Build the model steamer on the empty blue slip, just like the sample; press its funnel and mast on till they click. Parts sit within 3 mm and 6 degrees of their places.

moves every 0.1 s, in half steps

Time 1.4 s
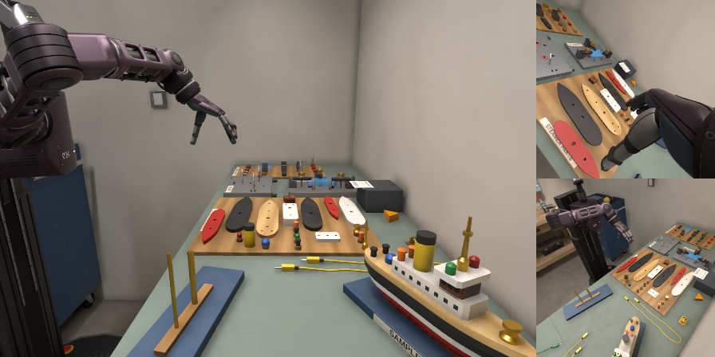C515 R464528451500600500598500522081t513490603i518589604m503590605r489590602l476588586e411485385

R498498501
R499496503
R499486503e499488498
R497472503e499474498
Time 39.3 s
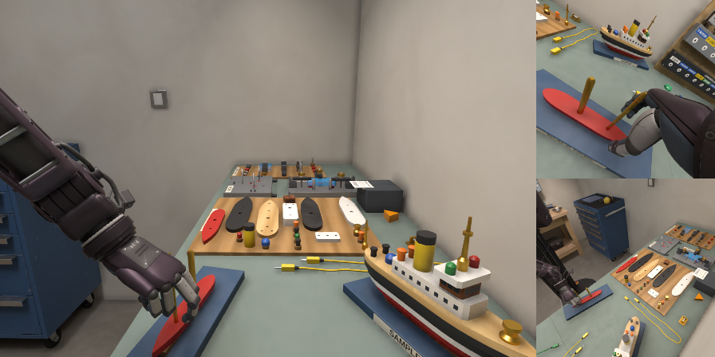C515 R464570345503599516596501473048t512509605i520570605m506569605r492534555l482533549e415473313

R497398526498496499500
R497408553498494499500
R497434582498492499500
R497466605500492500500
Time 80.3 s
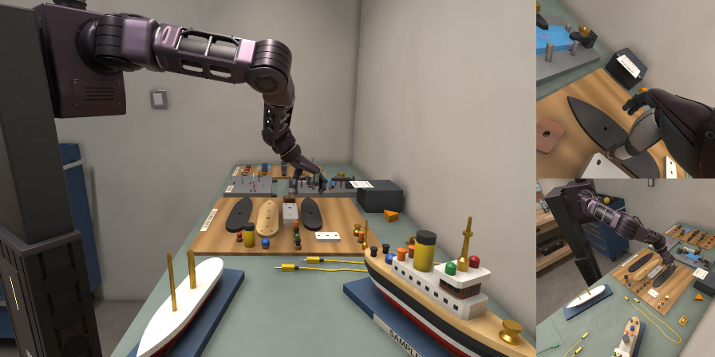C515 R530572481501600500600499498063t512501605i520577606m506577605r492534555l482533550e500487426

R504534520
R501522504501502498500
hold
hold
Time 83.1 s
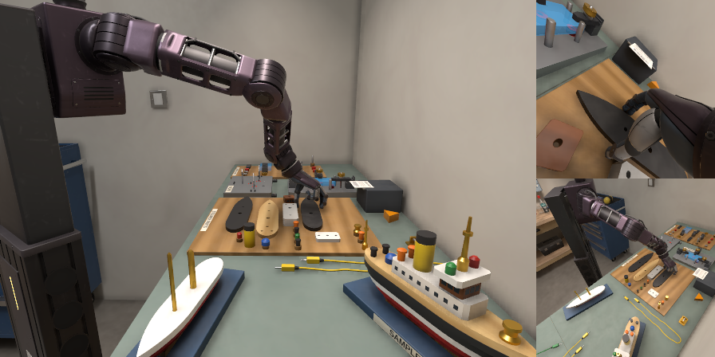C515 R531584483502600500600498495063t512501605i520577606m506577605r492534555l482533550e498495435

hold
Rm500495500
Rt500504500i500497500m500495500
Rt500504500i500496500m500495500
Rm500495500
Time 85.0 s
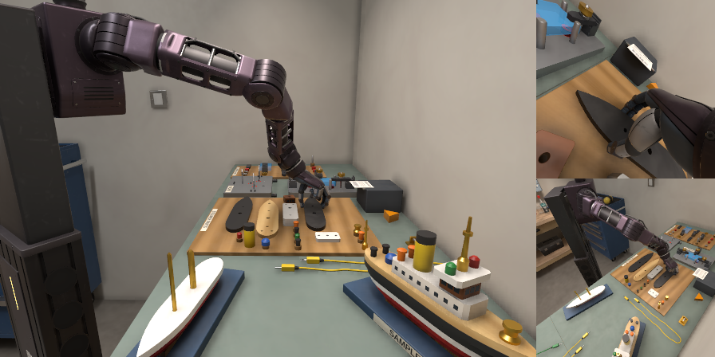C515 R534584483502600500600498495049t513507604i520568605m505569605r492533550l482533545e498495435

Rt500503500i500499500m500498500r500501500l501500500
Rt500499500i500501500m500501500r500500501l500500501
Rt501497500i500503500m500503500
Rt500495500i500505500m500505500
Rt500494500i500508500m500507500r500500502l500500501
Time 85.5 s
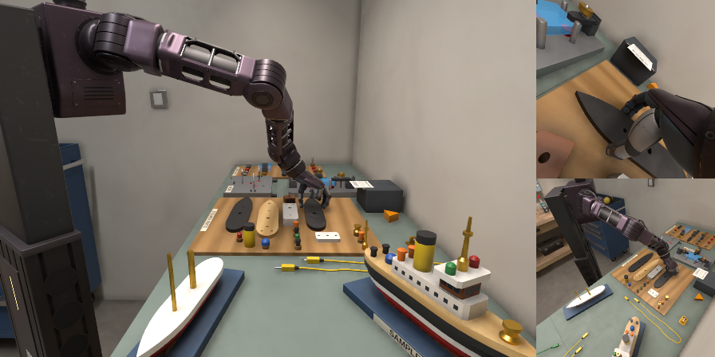C515 R534584483502600500600498495056t513503605i520571605m505572605r492533550l482533546e498495435

Rt500498500i500506500l500499503
hold
Rt500501500r500500502l500500503
R498490499
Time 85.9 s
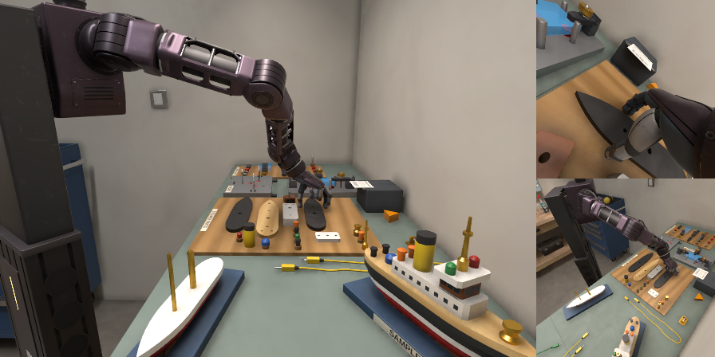C515 R534584483502600500600498495063t513501605i520577605m505577605r492533553l482533548e498495435

R498482499r500500502
R498480501
R496482501r500501502
R498488501
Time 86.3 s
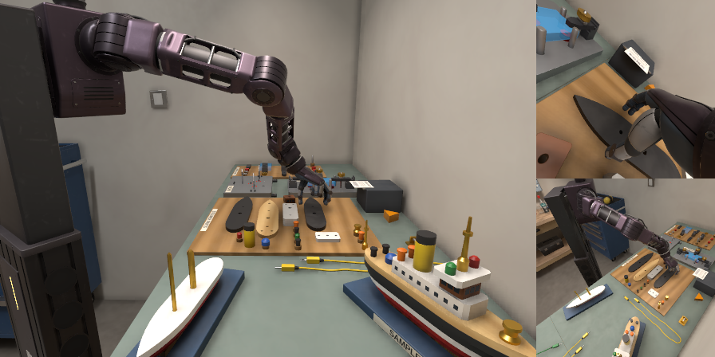C515 R534581483502600500600498495063t513501605i520577605m505577605r492533555l482533550e498493433

hold
R498498499
hold
hold
R497486491
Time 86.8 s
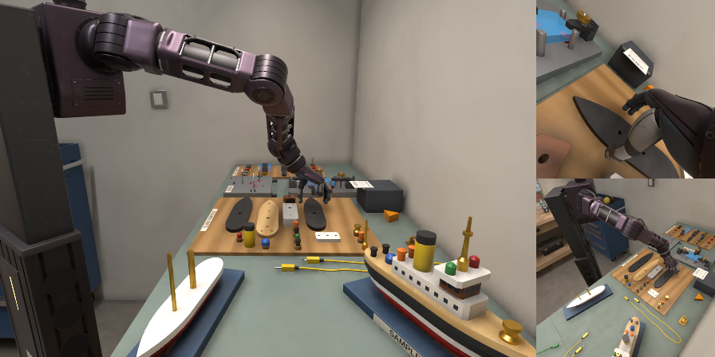C515 R534580483502600500600498495063t513501605i520577605m505577605r492534556l482533550e498493433

R497478480502500501500
R496480463506500500500
R496488451509500498500
R494494442509500498500e501484440
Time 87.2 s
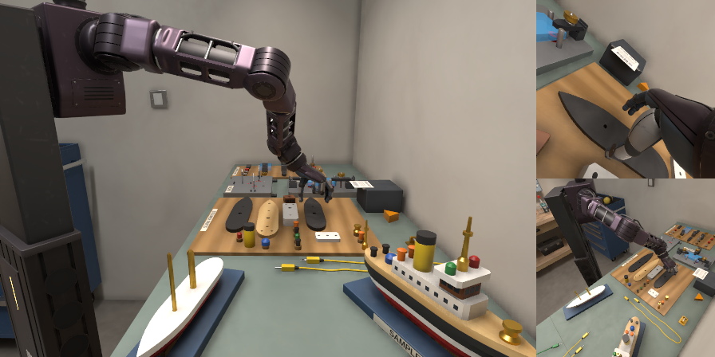C515 R534577475502600504600498495063t513501605i520577605m505577605r492534556l482533550e499490425

R494496442508500500500
R494498450506500500500
R495498461504500499500
R496498480
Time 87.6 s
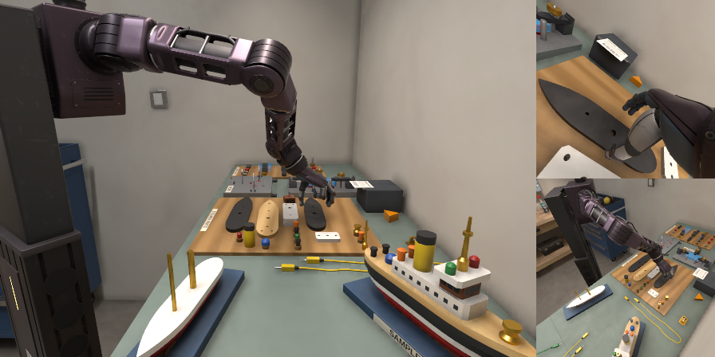C515 R533576466503600508600498495063t513501605i520577605m505577605r492534556l482533550e499488415

R498498493502500501500
hold
R499500502
hold
hold
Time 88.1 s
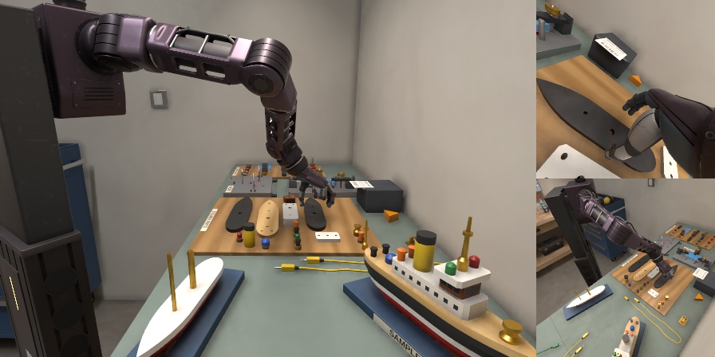C515 R533576466502600509600498494063t513501605i520577605m505577605r492534556l482533550e498488414

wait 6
R496510501
R494522500
R496528501
R498526499
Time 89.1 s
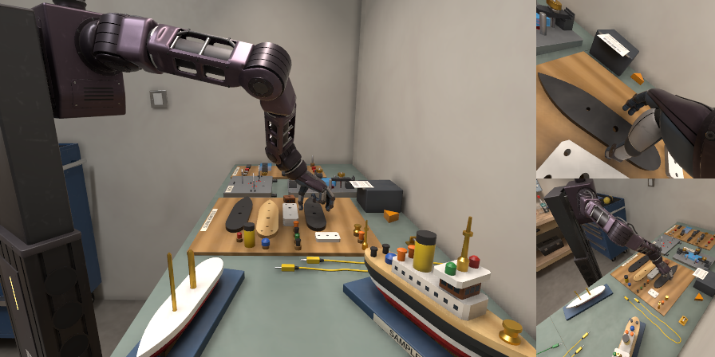C515 R533580466502600509600498494063t513501605i520577605m505577605r492534556l482533550e498490415

R498522501
R498518499
hold
hold
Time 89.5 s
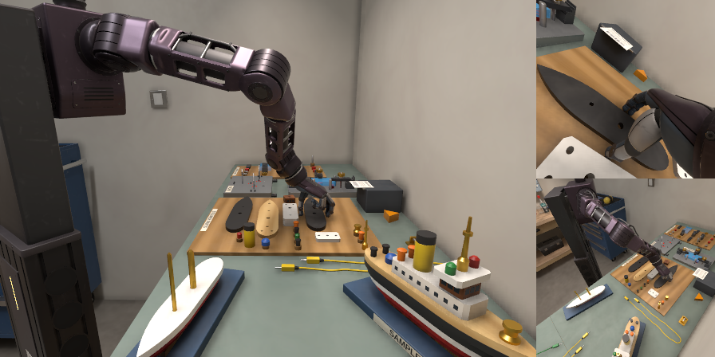C515 R533584466502600509600498495063t513501605i520577605m505577605r492534556l482533550e498492417

hold
Rt500505500i500495500m500495500
hold
Ri500495500m500495500
Rt499505500i500495500m500495500
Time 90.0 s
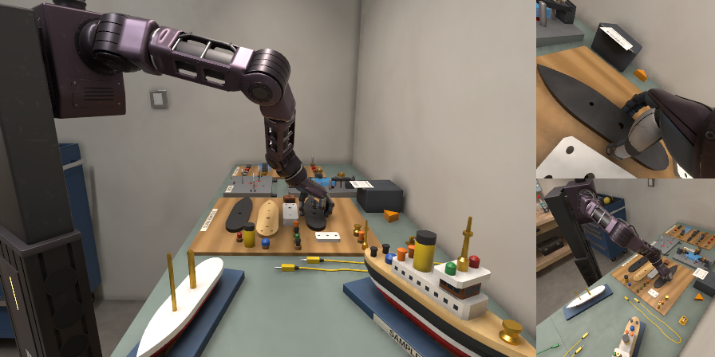C515 R533584466502600509600498495053t513506605i520572605m505572605r492534556l482533550e498492417

Ri500495500m500495500
Rt499500500i500501500m500498500
Rt501512500i500495500m500495499r500500499
Rt502524497i499489499m500490498r500500497l501500498
R498496501t503534493i499484498m500485496
R498484501t502532493
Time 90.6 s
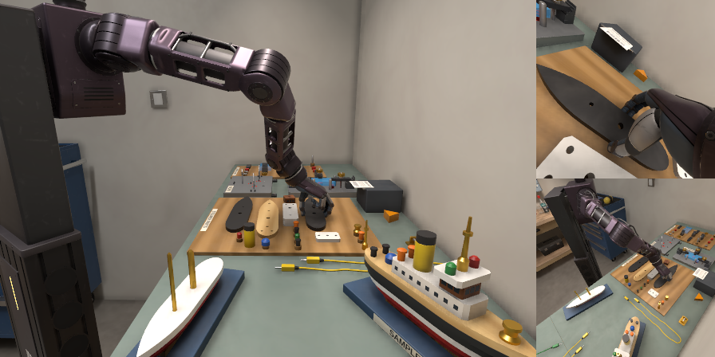C515 R533584466502600509600498495050t513508605i520570605m505570605r492534553l482533548e498492417

R498468501t502533492i499482497m500483496r500500498l500500498
R496456499t502532492r500500498
R495448494500498500500r500500498l500500498e502468473
R485438481500488500500r500500498l500501498
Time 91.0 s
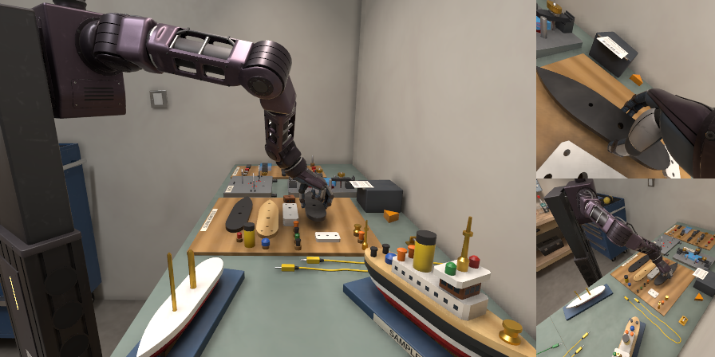C515 R532576465502600509600498495049t513508605i521570605m505570605r492534551l482533546e498488413

R471430462500478500500
R458440444500470500500r500500498l500501498
R450456435500462500500
R448468430500458500500
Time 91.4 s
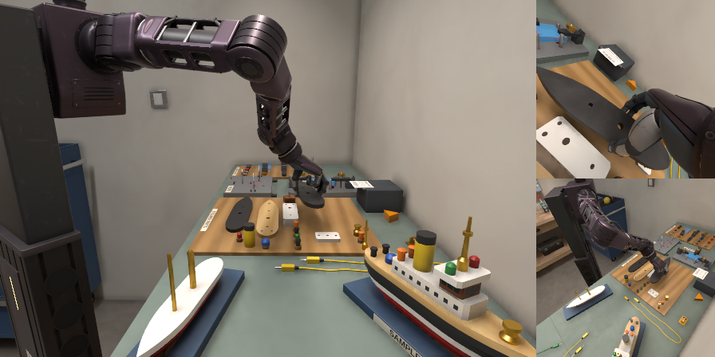C515 R526565456501600509599498514049t513508605i521570605m505570605r492534549l482534544e494481395

R445472432500458500500t503533492r499501498l500501499
R445472432502458501500
R446472430501458502500
R448472430499458502500
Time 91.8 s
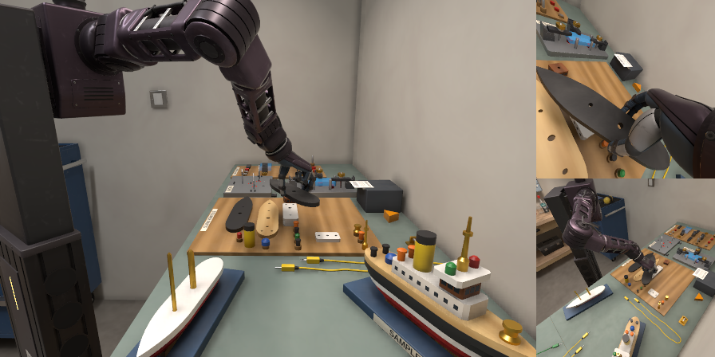C515 R515559442498600509591498542049t513508605i521570605m505570605r491535547l482535543e481475375

R449472431500460500500e425464430
R449472433500460500500r500501499
R449472433502460501500
R447472432499458502500
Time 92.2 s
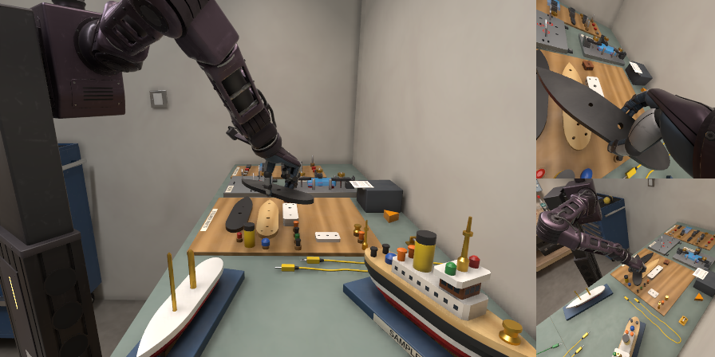C515 R505554428495600509575498566049t513508605i521570605m506570605r491535547l482535543e467466364

R449472433500458500500
R449472433500458500500
R449472433499460502500
R448472435499460502500
